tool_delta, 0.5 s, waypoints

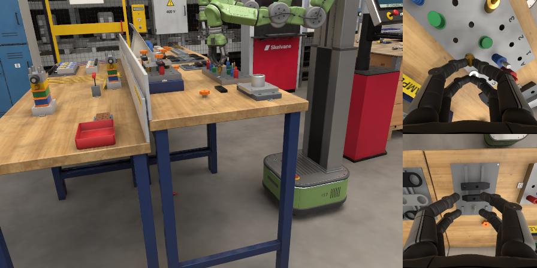R 17 157 2095, 0 100 0, 28 0 -96, 36, tips 19 -26 146, 18 26 147, -18 26 147, -18 -26 146. L 76 258 1618, 6 100 4, 89 -4 -45, 4, tips 18 10 146, 18 -10 146, -18 -4 146, -18 6 146. Base. Camera 1225, -1 37 93, 100 4 0

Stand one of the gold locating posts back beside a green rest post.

R500500500500500500499t500500500i500500499m500500500r500500500 L500500505500503500496t500487494i500519491m500518491r500482491 B500500500
